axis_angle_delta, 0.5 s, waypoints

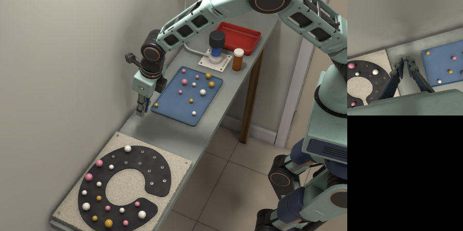R 593 131 80, 20 -3 -98, -11 -99 1, 12. Base. Camera 164 1004 1108, 24 -63 -74, -94 -35 0

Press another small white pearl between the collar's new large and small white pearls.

position: 2.4 12.8 -0.4; rotation: 0.74 -0.34 0.58 0.9; gripper: 0.0
base: 0.0 0.0 0.0
